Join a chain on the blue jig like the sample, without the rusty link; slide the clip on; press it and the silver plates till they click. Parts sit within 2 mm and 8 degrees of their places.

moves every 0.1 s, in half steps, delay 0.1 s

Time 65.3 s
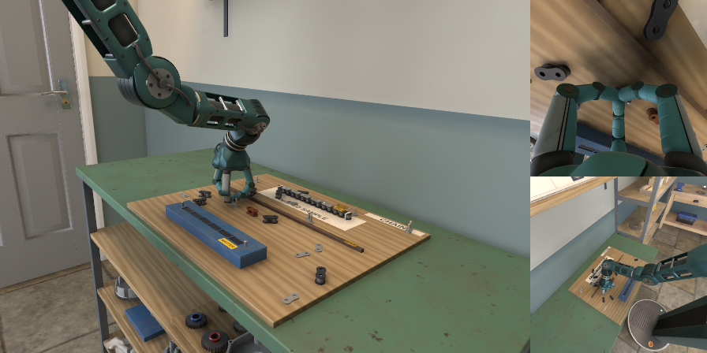C517 R482588473500600500576500435002t500490636i508505636m492504636e448510419

Rt500498500i501501500m499501500
Rt500498500i502501500m498501500
Rt500497500i502501500m498501500
Rt500494500i505503500m494503500
Rt500495500i505503500m494503500
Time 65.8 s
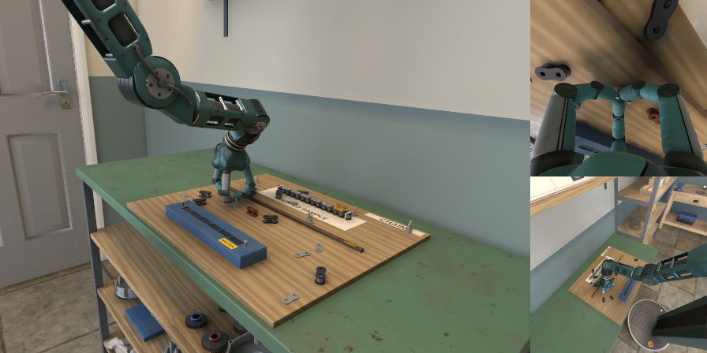C517 R482588473500600500576500435007t500487636i510506637m490506637e448510419

hold
hold
hold
hold
hold
R500484500
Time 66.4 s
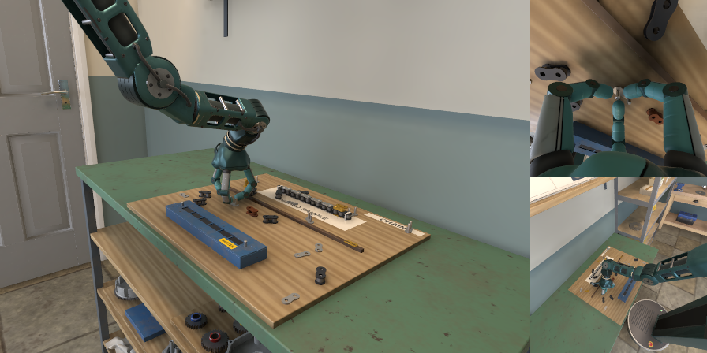C517 R482588473500600500576500435018t500482636i515509637m485509637e449510419

R500470500t500497501i503502500m498501500
R501472498500512500500t500495501i504503500m496502500
R504478498500528500500
R507488498500542500500t500498500
R508496499500550500500
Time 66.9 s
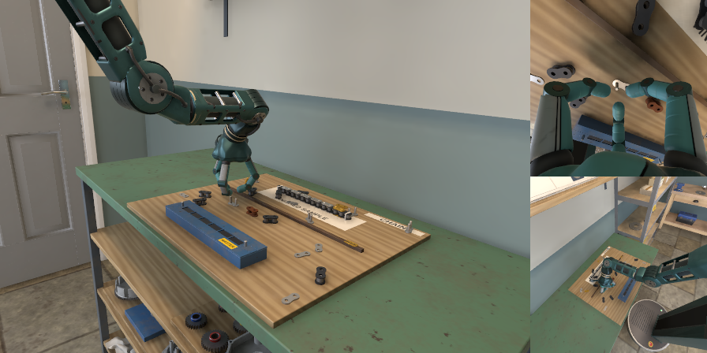C517 R483582472500600500562500422027t500478637i519511637m481511637e445513415

R507500498500546500500
R504500498501538498500
R503504500501526498500
R503506500500514500500
R500504500
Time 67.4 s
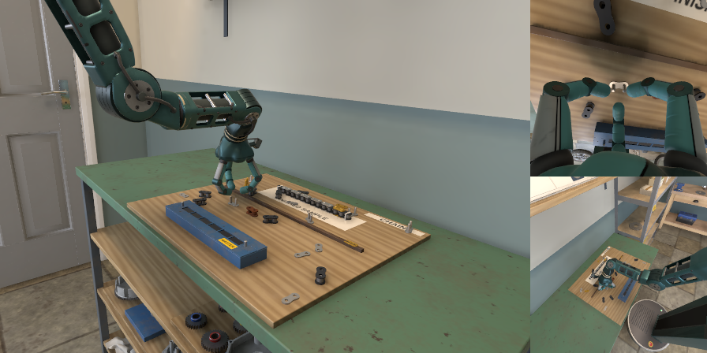C517 R484582472500600500536500407027t500478637i519511637m481511637e441515412

hold
hold
hold
R501514498500502500500
R503528500
R502530501500502500500
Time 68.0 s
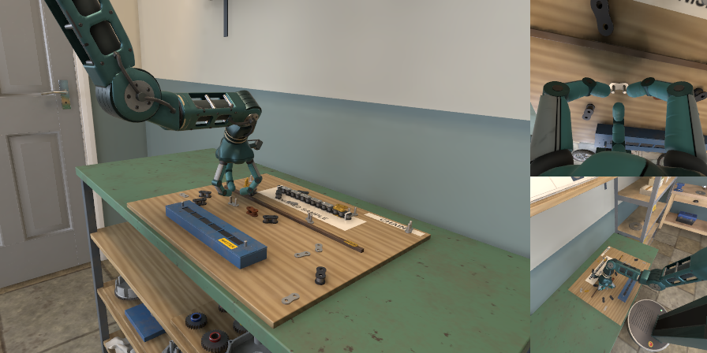C517 R484584472500600500535500406027t500478637i519511637m481511637e441515412

R500524500
R500518500
R500512500
R500508500
R500508500
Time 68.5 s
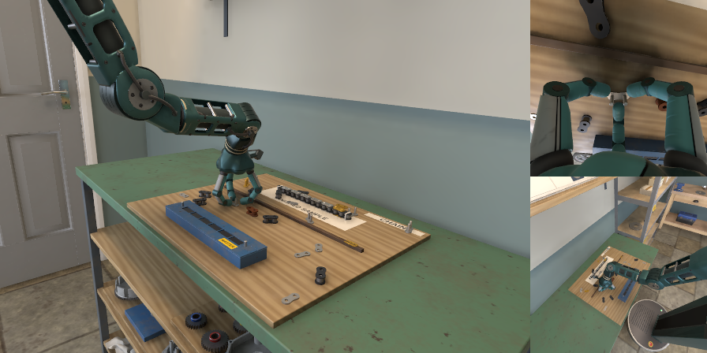C517 R484590472500600500534500406027t500478637i519511637m481511637e443515413

hold
hold
Rt500503500i498499500m502499500
Rt500506500i496498500m504498500
hold
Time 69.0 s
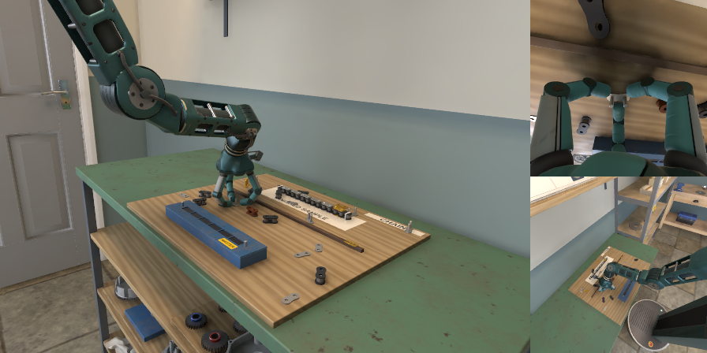C517 R484591472500600500534500406025t500479636i518511636m482511636e443514413

Rt500504500i496498500m504498500
Rt500499500i496498500m500500501
Ri499500500m501500500
Rt500501499i497498498m503498498
Rt500503498i496498497m505497497
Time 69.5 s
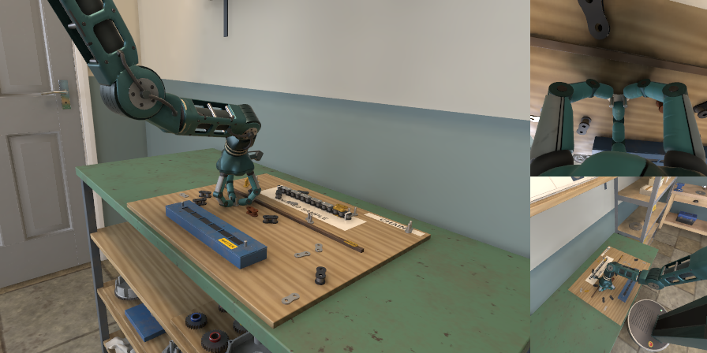C517 R484590472500600500534500406019t500482636i515509637m484509636e443514413

hold
hold
hold
hold
R498492499
R498478499
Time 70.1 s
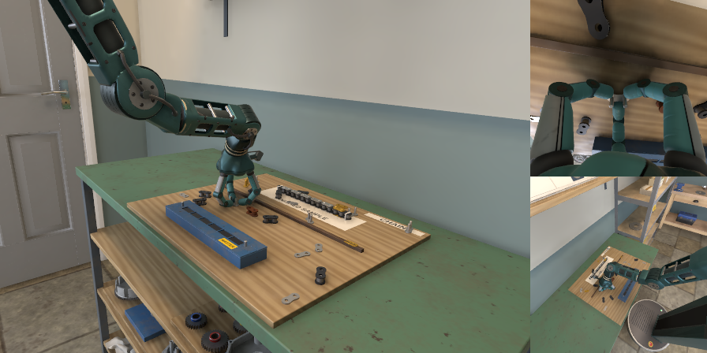C517 R484590472500600500534500406019t500483636i515509636m484509636e443514413

R496452495
R491434483500502500500
R473444449500506500500
R455466415500510500500
R445486395500514500500
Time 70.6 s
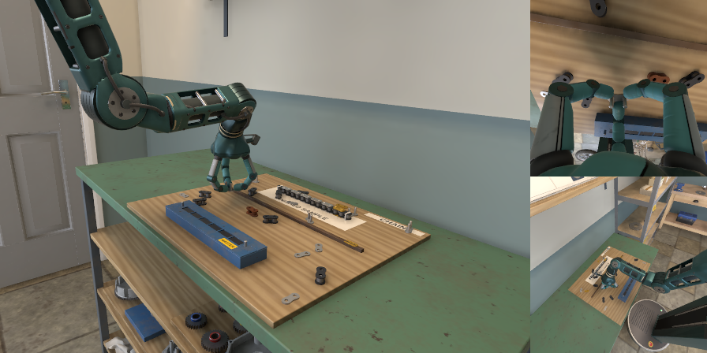C517 R480578465501600501531500405019t500483636i515508636m484509637e437518407

R444496392499516502500
R449502405499514502500
R459504426497512500500
R473506449497510500500
R485506471499506502500
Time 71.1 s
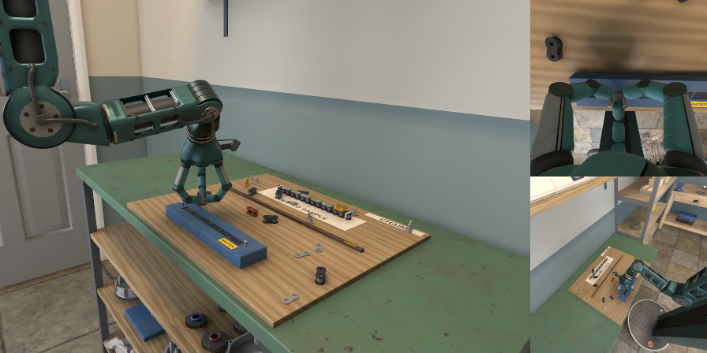C517 R467577440501600501519500402019t500483636i515508636m484509637e415522389

R494504488
hold
hold
hold
R501508498
R501518498
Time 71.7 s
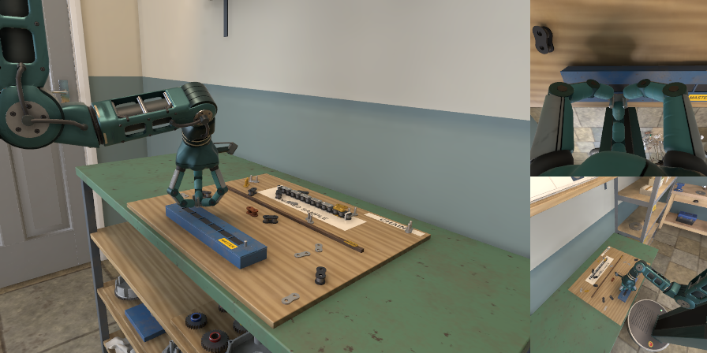C517 R466578437500600500517500401019t500483636i515508636m484509637e412522387

R503522500498502499500
R500522500
R500518500500500500500
R500514500
hold
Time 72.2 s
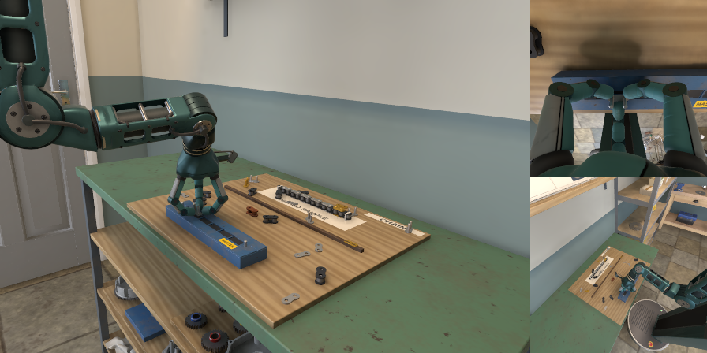C517 R466583437500600500516500401019t500483636i515508636m484510637e412522387

R500502500t500501499i497499498m504498497
Rt500501500i499500500m502499499
Rt500499500i501500500m499500500
Rt500498500i501501500m499501500
Rt500497500i502501500m498501500
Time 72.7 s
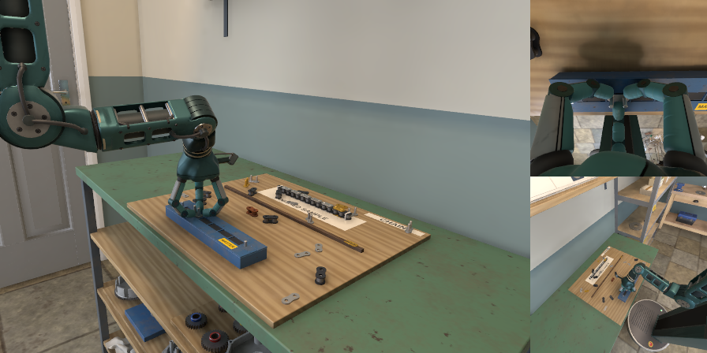C517 R467583437500600500516500401019t500483636i515508636m483510636e412522387

Ri502501500
Rm498501501
Rm498501501
Rm498501501
hold
Rm498501501
hold
R497500498m498501501
R496498495
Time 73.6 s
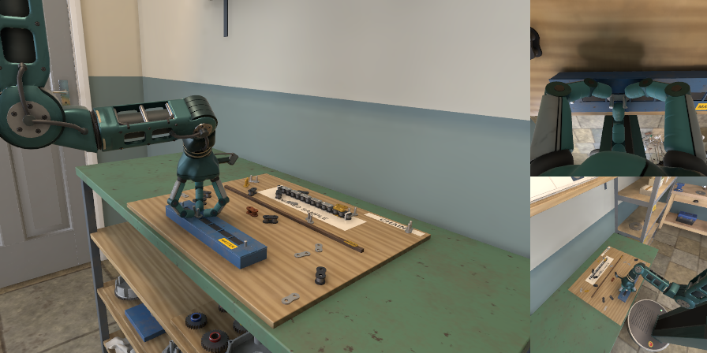C517 R467583437500600500516500401024t500480636i517510636m481511636e412522387

R499498492
R500498490i501501500m500500501
R498500496m502499500
R494500505m502499499
R491500511
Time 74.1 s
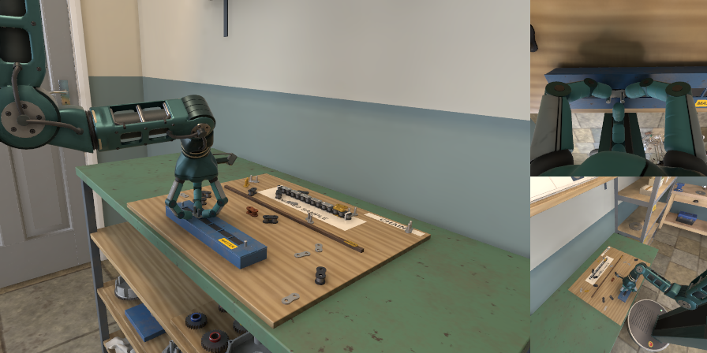C517 R466583436500600500516500401025t500480636i518510636m481511637e411522386

R493500512
R501500506t500499500
R508498499
R508498496
hold
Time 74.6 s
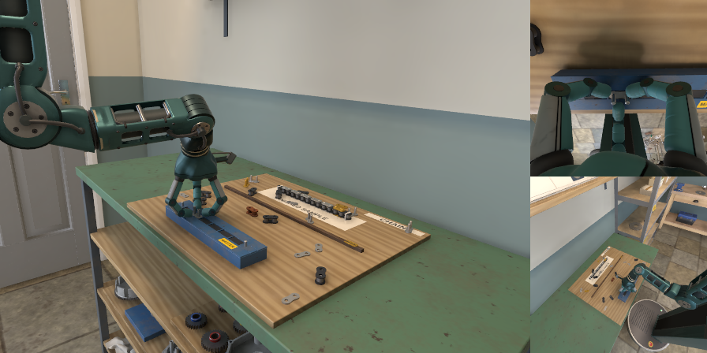C517 R466583437500600500516500401025t500479636i518510636m482511636e412522386

hold
hold
R500478500
R504456501
R524460505500502500500t500501500m501500500
R550474511500504500500
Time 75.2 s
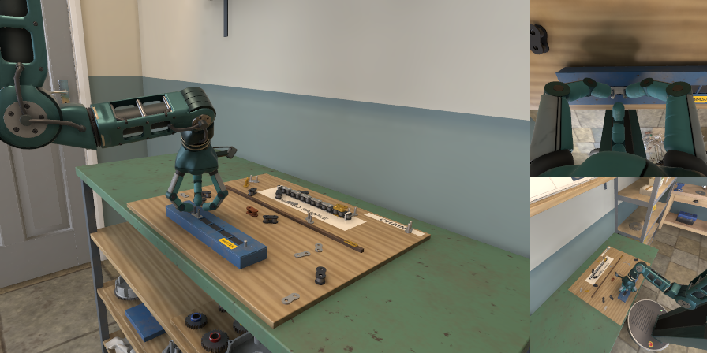C517 R466578437500600500516500401025t500479636i518510636m482511636e412522386

R581482517500506500500
R603484521500506500500
R613486521500504500500
R613484521500502500500
R611484522
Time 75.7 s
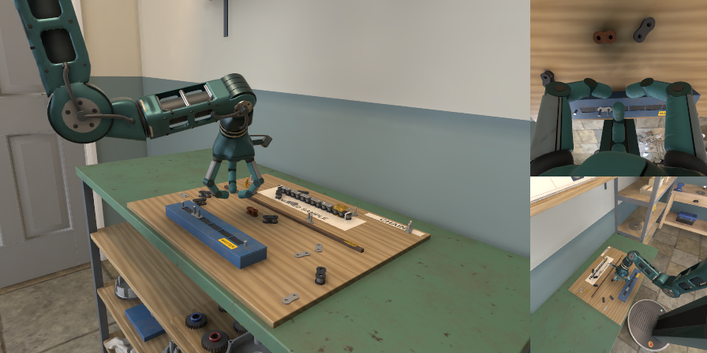C517 R488573442500600500512500401024t500480636i518510636m482510636e431521396

R610484521
R608484520
R602484518500498500500
R588488517500496500500
R567490514500496497500
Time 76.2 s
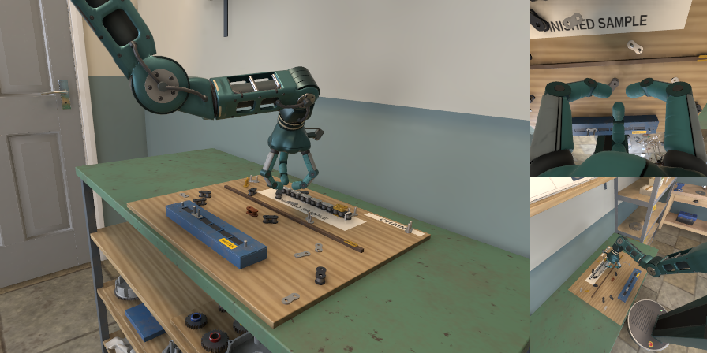C517 R518569448499600500512500401024t500480636i518510636m482510636e460509406

R547494508
R529496505
R513496503
hold
hold
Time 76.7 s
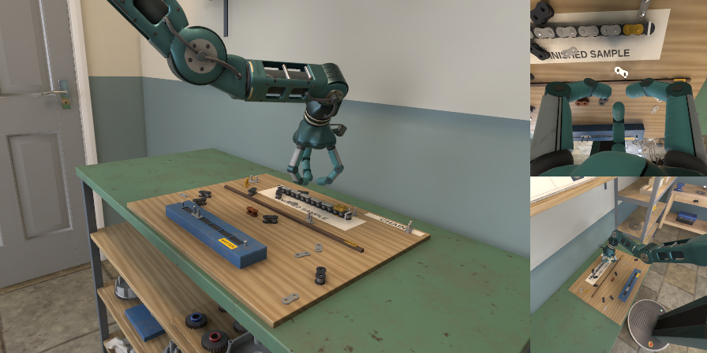C517 R530567450500600500514500401024t500480636i518510636m482510636e472498410

hold
R500506500
R500518500e503516500
R500534500e503534500
R500546500e502540501
R502548501e503536500
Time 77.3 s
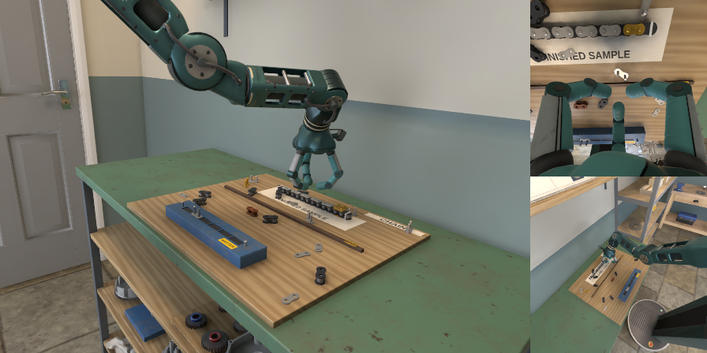C517 R530571450501600500514500401024t500480636i518510636m482510636e472502410

R502544501e503536500
R500536500e500540500
R498524499e498542499
Re498528499
R500502500
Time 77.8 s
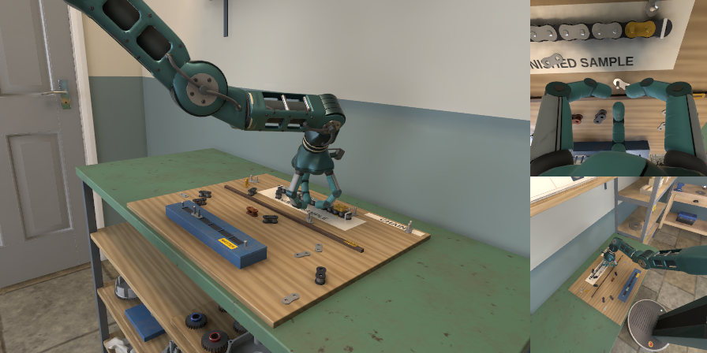C517 R530582450500600500514500401024t500480636i518510636m482510636e472513410

hold
hold
hold
R500502503t500502500i498499500m502499500
R500506503t500501500i498499499m503498499
R500510503502500501500i498499500m502499500
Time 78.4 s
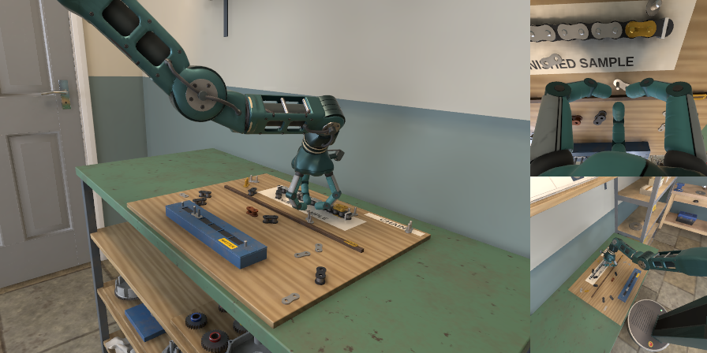C517 R530582450501600500514500401024t500480636i518510636m483510636e472514410

R502514501t500501500i498499499m502499499
R501518498t500503499i496498498m504498498
R500520500t500500501i499500500m501500500
R500518500t500502499i497499499m503498499
R500514500t500499501i501501502m498501502
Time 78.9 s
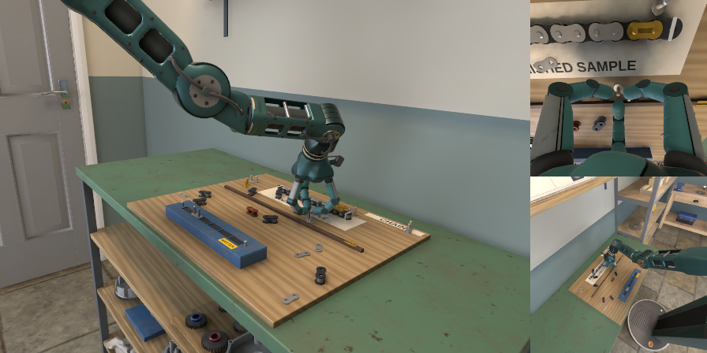C517 R531587451500600500514500401016t500483636i514508635m487508635e473512411

Rm498501501
hold
hold
Rt500503500i498499500m502499500
Rt500505500i496497500m504498500
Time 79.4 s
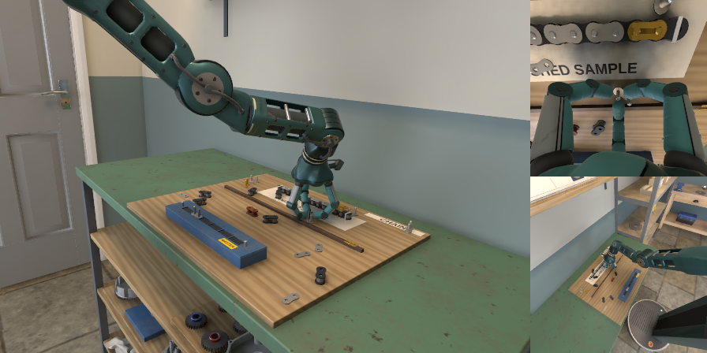C517 R531588451500600500514500401019t500482636i515509637m485509636e474511411

Rt500505500
Rt500505500i495497500m504498500
Rt500504500i495497500m504498500
Rt500504500i495497500m504498500
Rt500505500i495497500m504498500
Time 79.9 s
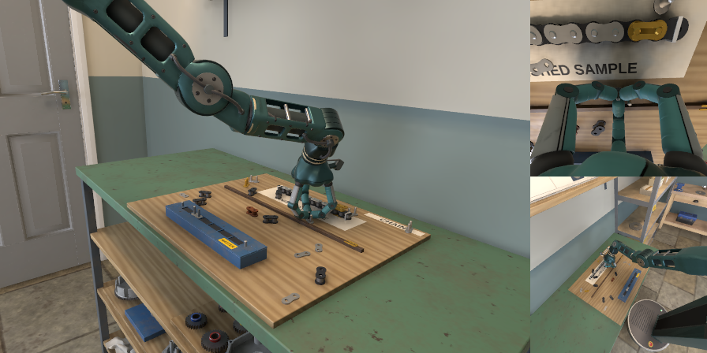C517 R531588451500600500514500401005t500489637i509505637m490506636e474511411

Rt500500499i499499499m501500500
Rt500502498i496498496m503498497
Rt500502497i495497495m505497496
Rm504498496
Ri496498497
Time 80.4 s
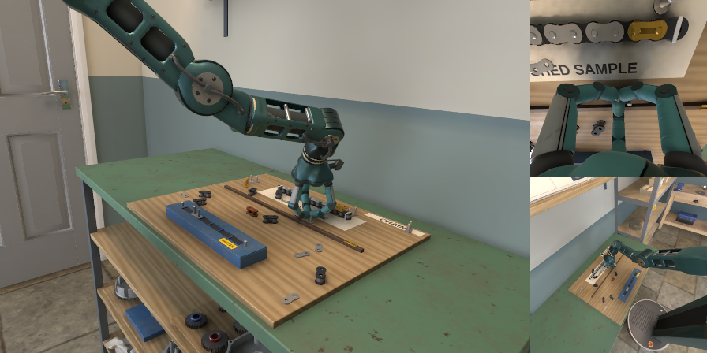C517 R531588451500600500514500401002t500490636i507504636m491505636e474511411

hold
Rm503498498
hold
hold
R500494500
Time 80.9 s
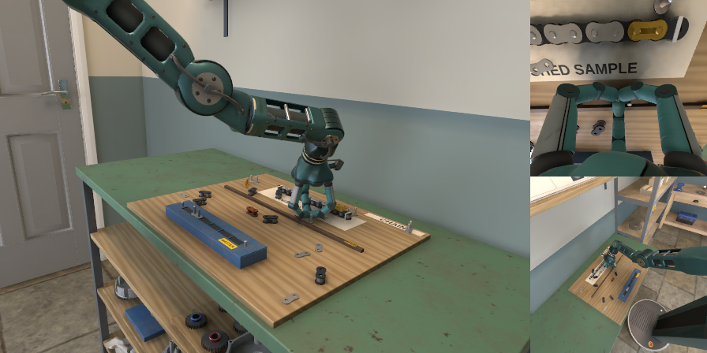C517 R531588451500600500514500401002t500490636i507504636m491505636e474511411

R498486499
R495470494
R488458483
R466470449
R445490415499498502500
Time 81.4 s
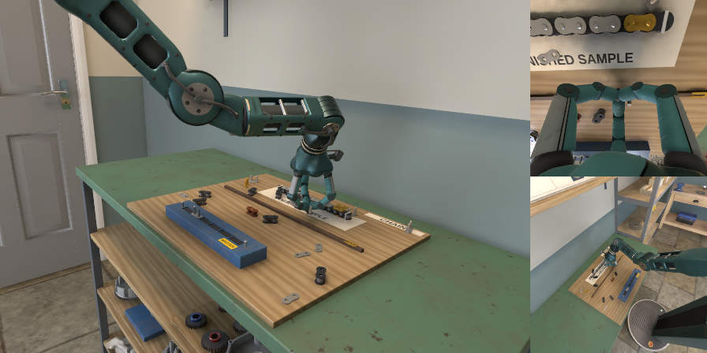C517 R529581448501600501514501401002t500490636i507504636m491505636e470515409

R441508409
R452520425
R471534455
R491540485
R500528500
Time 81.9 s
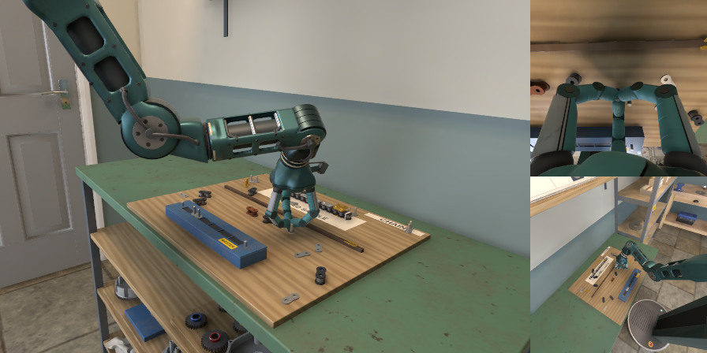C517 R517586429500600501515501401002t500490636i507504636m491505636e456527398

Rt500502499i497498498m503498498
Rt500501499i499499499m501499499
Rt500499500i501500500m499500500
R500500500i501501500m499501500
Rt500498500i502501500m498501500
